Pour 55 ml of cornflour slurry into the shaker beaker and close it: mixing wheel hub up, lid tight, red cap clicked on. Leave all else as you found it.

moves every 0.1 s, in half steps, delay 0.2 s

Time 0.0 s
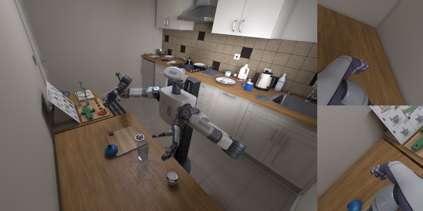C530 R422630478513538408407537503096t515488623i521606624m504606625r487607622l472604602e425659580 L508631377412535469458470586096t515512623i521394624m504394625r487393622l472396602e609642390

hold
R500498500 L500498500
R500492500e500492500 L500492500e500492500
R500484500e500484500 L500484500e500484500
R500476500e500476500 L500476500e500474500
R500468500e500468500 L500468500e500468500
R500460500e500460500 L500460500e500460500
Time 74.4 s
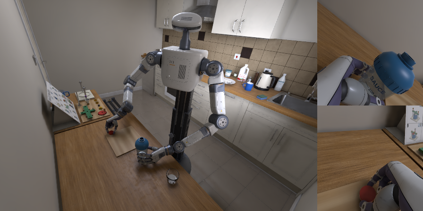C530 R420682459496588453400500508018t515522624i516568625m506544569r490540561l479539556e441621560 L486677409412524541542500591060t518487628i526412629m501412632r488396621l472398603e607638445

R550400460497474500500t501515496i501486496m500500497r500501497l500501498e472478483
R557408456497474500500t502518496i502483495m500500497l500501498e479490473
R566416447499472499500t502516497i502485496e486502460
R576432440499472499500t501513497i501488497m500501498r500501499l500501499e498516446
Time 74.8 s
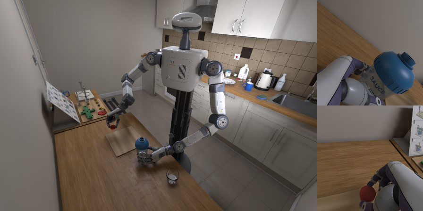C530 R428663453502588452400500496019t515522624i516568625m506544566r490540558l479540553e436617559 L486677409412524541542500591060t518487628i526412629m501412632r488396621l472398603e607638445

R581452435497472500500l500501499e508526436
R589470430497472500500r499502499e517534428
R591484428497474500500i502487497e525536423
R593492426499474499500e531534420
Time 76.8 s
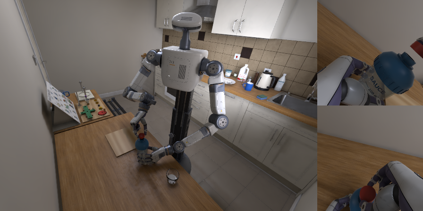C530 R482645411529586458418499443019t516523624i515568625m506545563r490542556l478542551e449630515 L486677409412524541542500591060t518487628i526412629m501412632r488396621l472398603e607638445

R501512499
R500512500
R500514500e496498501
R500516500t501514497i502485496
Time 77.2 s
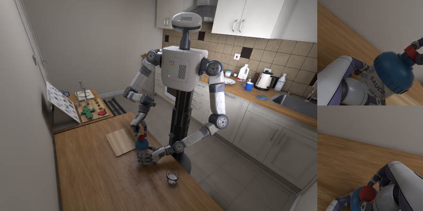C530 R483648411530585457418500443019t516523624i515568625m506545563r490542556l478542551e450630516 L486677409412524541542500591060t518487628i526412629m501412632r488396621l472398603e607638445

Rt501518496i502483495
Rt501521495i503480494
R499512501t501525493i503478492
Rt502528492i504475491
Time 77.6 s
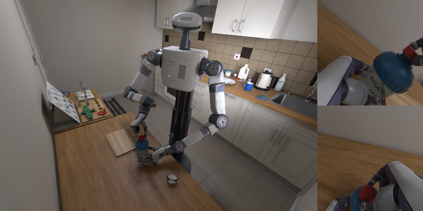C530 R483649410530585456418499443019t516522624i516567625m506545563r490542556l478542551e449630517 L486677409412524541542500591060t518487628i526411629m501412632r488396621l472398603e607638445

Rt502530490i504473489
R500504503t502531490
R500488500
R500474500t505522494i496480493r500501499
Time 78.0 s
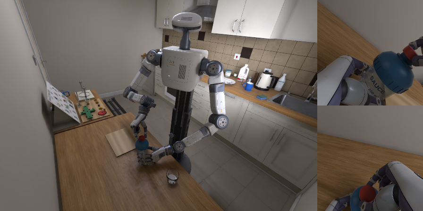C530 R483649411530585457418499443018t515522624i519566625m506545563r490542556l478542551e449630517 L486677409412524541542500591060t518487628i526412629m501412632r488396621l472398603e607638445

R499472501t508513497i493487496m500501499l500501499
R499478501t510512498i495488497
Rt506513498i499488497
Rt501513497
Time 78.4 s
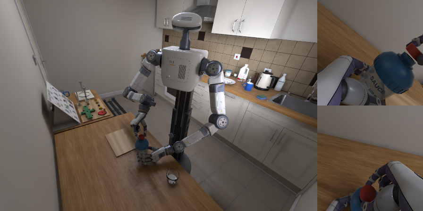C530 R483646411530585457418500443018t514523624i517567625m506545563r490543556l478542551e449630516 L486677409412524541542500591060t518487628i526412629m501412632r488396621l472398603e607638445

hold
R501500501
Rt498512498m500499501
R501506501501500504500
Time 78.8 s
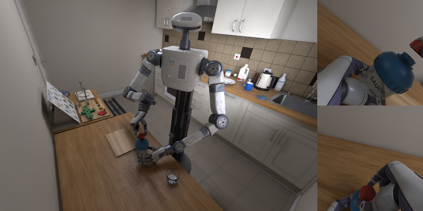C530 R482645411530585457418500443019t519523624i515568625m506546562r490543555l478543550e449629515 L486677409412524541542500591060t518487628i526412629m501412632r488396621l472398603e607638445

R501514499503500506500
R501516499503500506500
R501514499
R501514501
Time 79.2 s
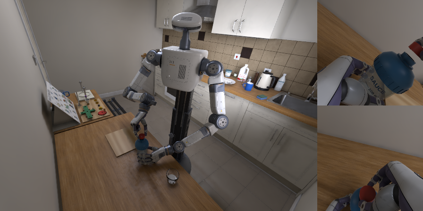C530 R483646411528586458418499443019t518522624i515568625m506545563r490543555l478543550e449630515 L486677409412524541542500591060t518487628i526412629m501412632r488396621l472398603e607638445

R500514500t499513497l501499501
R500514500
R500516500t499515496i503486496
Rt499518495i503483495
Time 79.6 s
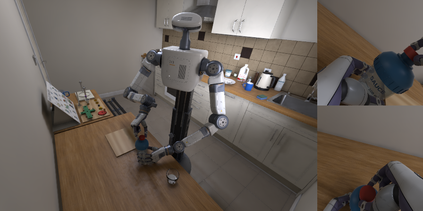C530 R483648411527587458418498443019t518522624i515567625m506545563r490543555l478542550e450630515 L486677409412524541542500591060t518487628i526411629m501412632r488396621l472398603e607638445

R499514501t499521494i503481494
Rt500525493i503478493
Rt499527492i503476491
Rt500530490i504473489
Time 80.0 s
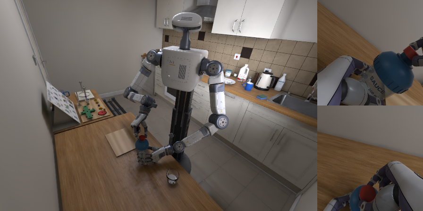C530 R483649411527586457418497443019t518522624i516567625m506545563r490543555l478542551e450631516 L486677409412524541542500591060t518487628i526411629m501412632r488396621l472398603e607638445

R499506501
R499496501
R499484501
R500476500e492492489
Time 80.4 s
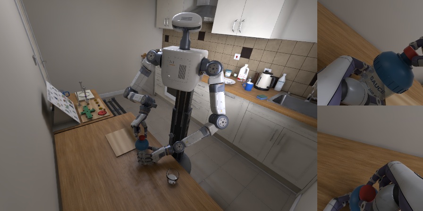C530 R483649411527586458418497443018t517523624i519566625m506545563r490543555l478542551e450631516 L486677409412524541542500591060t518487628i526411629m501412632r488396621l472398603e607638445

R500476500t506529490
Rt507522494i498480493m500500499
Rt507513498i496488497l500500499
Rt506512498i497488497
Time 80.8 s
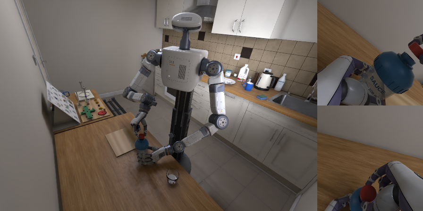C530 R483646411527587458418498443017t512524624i521566625m506545563r490543555l478542551e449630514 L486677409412524541542500591060t518487628i526411629m501412632r488396621l472398603e607638445

Ri500488497
Rt500513497
R499506499503500494500
R497512494504500490500
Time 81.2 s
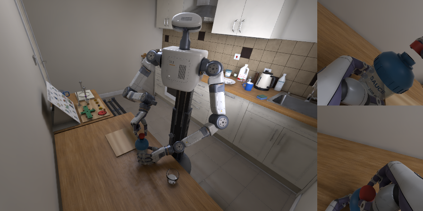C530 R483645411527587458418498443019t519523624i515567625m506545562r490543555l478542550e449629514 L486677409412524541542500591060t518487628i526412629m501412632r488396621l472398603e607638445

R497516494504500490500
R499514499t498512498m500500501l500500501
R500514500
R500514500
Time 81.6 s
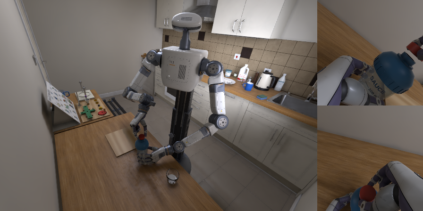C530 R482647410531586460418503443018t518523624i515568625m506545562r490543555l478542550e449629514 L486677409412524541542500591060t518487628i526412629m501412632r488396621l472398603e607638445

R501514499
R500514500
hold
R500504500
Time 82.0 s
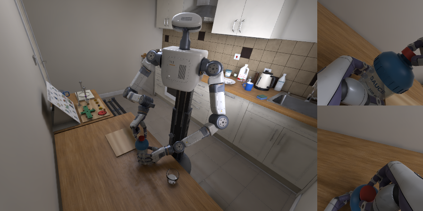C530 R482650410532586460418504443019t516522625i515568625m506545563r490543555l477542551e450630515 L486677409412524541542500591060t518487628i526412629m501412632r488396621l472398603e607638445

Rt500515496i502486496l501500500
Rt501516496i503484496
R500502500t501518495i503483495
Rt500509498i501491498
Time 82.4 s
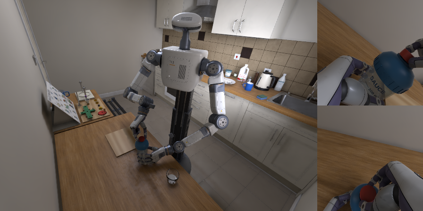C530 R482650410532586460418504443019t516522624i515567625m506545563r490543555l478542551e450630515 L486677409412524541542500591060t518487628i526411629m501412632r488396621l472398603e607638445

Rt500499500i499500500l499500500
Rt500497500i499502500
Rt500496500i500504500
Rt499494500i500508500m500499503r500499502l501499502
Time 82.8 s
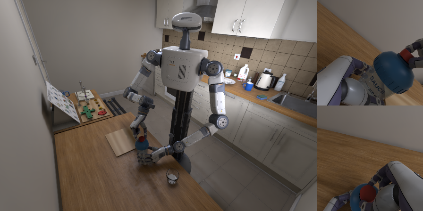C530 R482650410532586460418504443020t516522624i515568625m506545563r490543555l478542551e450630515 L486677409412524541542500591060t518487628i526412629m501412632r488396621l472398603e607638445

Ri500508500m500500506r500498506
Rt499498500i500505500m500500506r500498504l501499504
Rm500500506r500498507l502498504
R500490500m500499505l501499505
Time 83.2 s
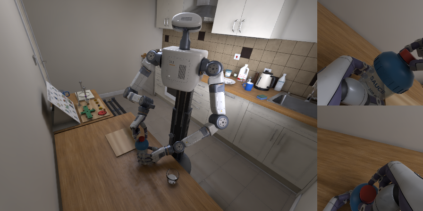C530 R482651410532586460418504443029t516516624i515575625m506544566r490542557l477541552e450630515 L486677409412524541542500591060t518487628i526412629m501412632r488396621l472398603e607638445

R499476501m500499505r500499505l501499504
R494468497r500500502l500500503
R486474491r500500502
R476484484l500500501
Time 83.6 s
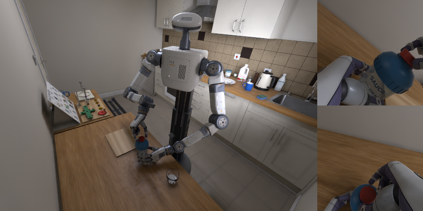C530 R482649410532586460418504443029t515516624i515577625m506543573r490540564l479539557e450630515 L486677409412524541542500591060t518487628i526412629m501412632r488396621l472398603e607638445

R468494481e482484493
R473500484
R486502491
hold
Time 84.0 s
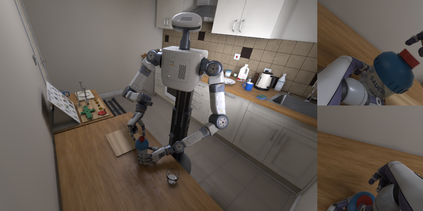C530 R478645408532586460418504443029t515516624i515577625m506543574r490540566l478539559e447628513 L486677409412524541542500591060t518487628i526412629m501412632r488396621l472398603e607638445

R500500500
hold
R497502500
R499510499
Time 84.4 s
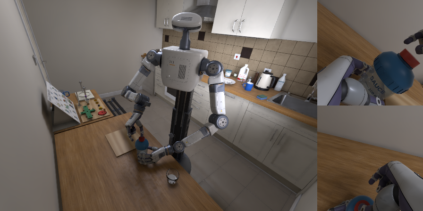C530 R477645407532586460418504443029t515516624i515577625m506543574r490540566l478539559e446627512 L486677409412524541542500591060t518487628i526411629m501412632r488396621l472398603e607638445

R499520499
R501526499
R500528500t499501500
R500534500
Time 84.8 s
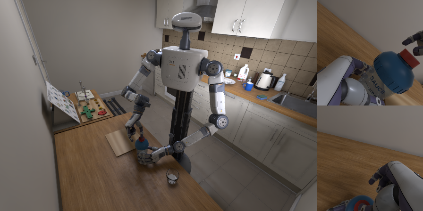C530 R476647406532586460418504443029t516516624i515577625m506543574r490540566l478539559e447627513 L486677409412524541542500591060t518487628i526411629m501412632r488396621l472398603e607638445

R500538500t493502500
R500544500t490502500
R501550499t488502500
R501550499t485502500
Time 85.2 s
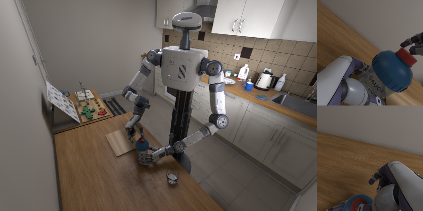C530 R476648406533585459418504442029t522516624i515577625m506543574r490540566l478539559e447628514 L486677409412525541542499591060t518486628i525411628m501412632r488396621l472398603e607638444

R501546499t484503501
R501524499
R501500499t481504501
R501480499t479503500e496494487
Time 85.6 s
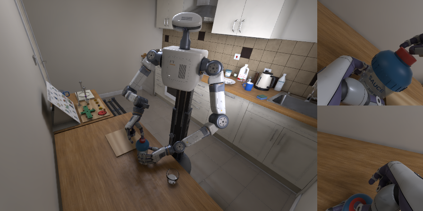C530 R476649406535584459419505442030t526515623i515577625m506543574r490540566l478539559e447628515 L486677409412525541542499591060t518485628i525410628m501411632r488396621l472398603e607638444

R499466501t479503498e490488487 L497498500499500501500
R499472504
Rt503499500
Rt511497501
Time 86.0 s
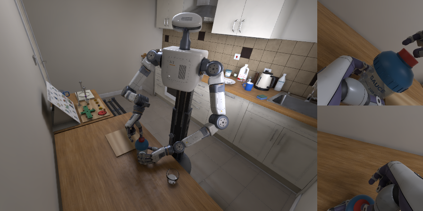C530 R476645406533586461418505443026t506519624i515577625m506543574r490540566l478539559e446627513 L486677409412524541542499591060t518486628i526410628m501411632r488396621l472398603e607638445

R501498499t512497501
hold
Rt503499500
Lt498493500i500501500m500492500
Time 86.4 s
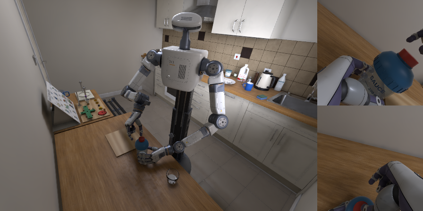C530 R476643407532586460418504443028t511517624i515577625m506543574r490540566l478539559e446626512 L486677409412524541542500591060t518486628i526410628m501411632r488396621l472398603e607638445

Rt501500500 Lt493523495i499492498m500478497
Lt491539488i497489497m501478496
Lt492546483i496492498m501479495
Lt498515495i498501500m500495498
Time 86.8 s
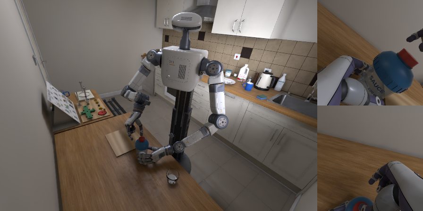C530 R476643407532586460418504443029t514517624i515577625m506543574r490540566l478539559e446626512 L486677409412524541542500591067t516488628i526408628m501404632r488396621l472398603e607638445

Lt500497502i499499500m501501499
Lt501490505i499494498m501502498
Lt500496502i499491498m502500498
Lt500501500i499492497m501501498
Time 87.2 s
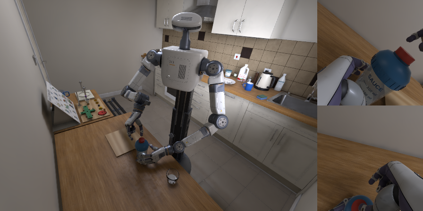C530 R476643407532586460418504443029t515517624i515577625m506543574r490540566l478539559e446626512 L486677409412524541542500591096t509525617i523402626m502387628r488396621l472398603e607638445

Lm501502499
hold
hold
R490496524496504499500t500488500i500512500 L523494489
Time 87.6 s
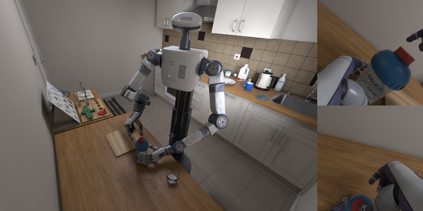C530 R476643407532586460418504443029t515517624i515577625m506543574r490540566l478539559e446626512 L486677409412524541542500591096t510518620i522395624m503390626r488396621l472398603e607638445

R480490551492508497500t500476500i500523500 L548486478
R469482577489512497500i500522500 L568474470497500494500
R463478591487514496500 L571462470495500486500
R459478601486516494500e469486614 L563448470488500476500
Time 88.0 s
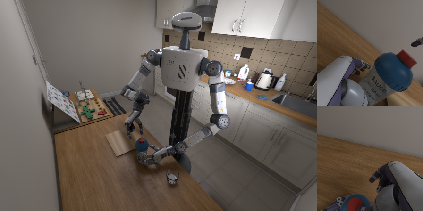C530 R475643409531585459417503444037t515511625i515583626m506543574r490540566l478539559e445627517 L488676408412524541542500591096t509519620i522396625m504391626r488396621l472398603e610637444

R459478598486516494500e470476616 L553442474485502467500
R466482580487512496500e477474597 L544444479485502467500
R475488558492510497500e486476572 L540456481486500472500
R487494532 L527476488493500482500
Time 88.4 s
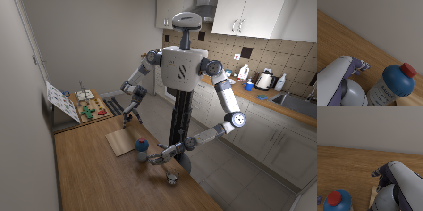C530 R467638429529579446412501453065t515493624i515601625m506543574r490540566l478539559e439625538 L502667402417540539543500590096t509519620i521396625m504391626r488396621l472398603e626622428

hold
R500500500500500500500
hold
hold
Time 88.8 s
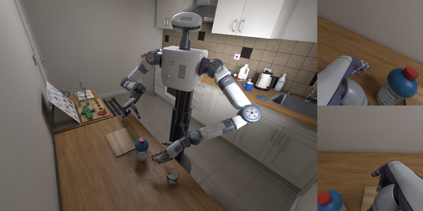C530 R463636437528577442410500457065t515493624i515601625m506543574r490540566l478539559e437621548 L508662399423553536542499591096t510519620i522396625m504391626r488396621l472398603e630605416

hold
hold
R499502501 L500500503
hold
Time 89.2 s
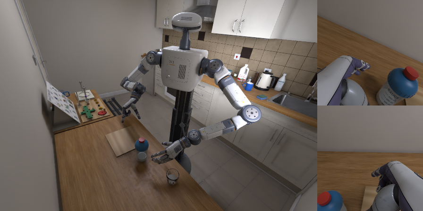C530 R463636437528577442410500457065t515493624i515601625m506543574r490540566l478539559e437621548 L508662399423553536543499591096t510519620i522396625m504391626r488396621l472398603e630605416

hold
hold
hold
hold
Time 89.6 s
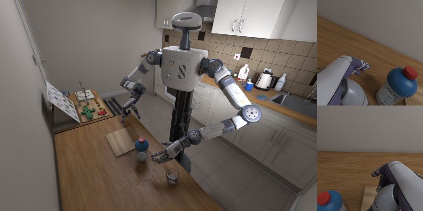C530 R463636437528577442410500457065t515493624i515601625m506543574r490540566l478539559e437621549 L508662399423553536543499590096t510519620i522396625m504391626r488396621l472398603e630606416

hold
hold
hold
hold
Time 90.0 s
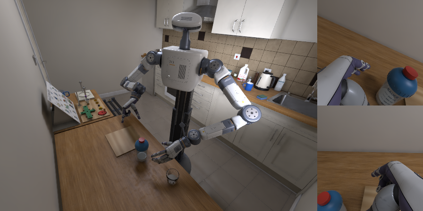C530 R463636437528577442410500457065t515493624i515601625m506543574r490540566l478539559e437621549 L508662399423553536543499590096t510519620i522396625m504391626r488396621l472398603e630606416

hold
hold
hold
hold
